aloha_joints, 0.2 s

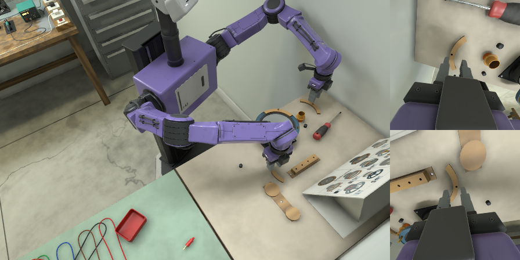R joints 120 9 54 73 -26 -87 97, 564 -42 50, 1 0 -100, -39 -92 0, 28. L joints 135 55 41 94 -37 -95 48, 524 352 62, 0 -1 -100, -12 -99 1, 28. Torso joints 609. Base. Camera 743 -567 1000, -45 39 -80, 75 65 -10
[2.355, 0.965, 0.722, 1.637, -0.654, -1.666, 0.830, 0.30, 2.098, 0.165, 0.939, 1.282, -0.452, -1.521, 1.692, 0.30, 0.609, 0.000, 0.000, 0.000]

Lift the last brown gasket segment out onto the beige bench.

[2.464, 0.918, 0.722, 1.681, -0.543, -1.746, 1.071, 0.30, 2.115, 0.175, 1.001, 1.262, -0.428, -1.616, 1.540, 0.30, 0.609, 0.000, 0.000, 0.000]
